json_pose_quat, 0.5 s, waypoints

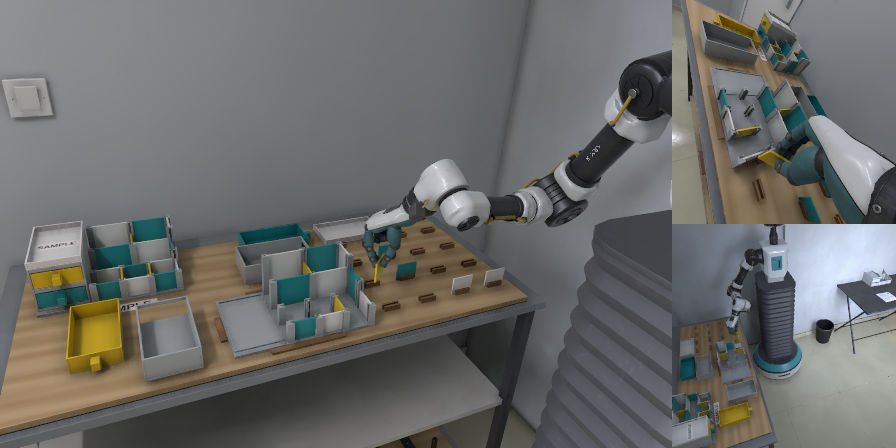R 374 -417 151, 2 -1 -100, 70 -71 2, 0, tips 15 39 124, 24 53 126, 6 54 125, -10 42 56, -22 42 51. Base. Camera 797 409 692, -32 -84 -44, -94 35 3
{"arm": {"position": [0.374, -0.417, 0.151], "rotation": [0.006, 0.925, 0.381, 0.006], "gripper": 0.000, "thumb": [0.015, 0.039, 0.124], "index": [0.024, 0.053, 0.126], "middle": [0.006, 0.054, 0.125], "ring": [-0.010, 0.042, 0.056], "little": [-0.022, 0.042, 0.051]}, "base": [0.000, 0.000, 0.000]}

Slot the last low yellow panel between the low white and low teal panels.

{"arm": {"position": [0.487, -0.410, 0.156], "rotation": [0.012, 0.774, 0.633, 0.017], "thumb": [0.017, 0.053, 0.119], "index": [0.022, 0.045, 0.123], "middle": [0.006, 0.048, 0.122], "little": [-0.021, 0.041, 0.051]}}
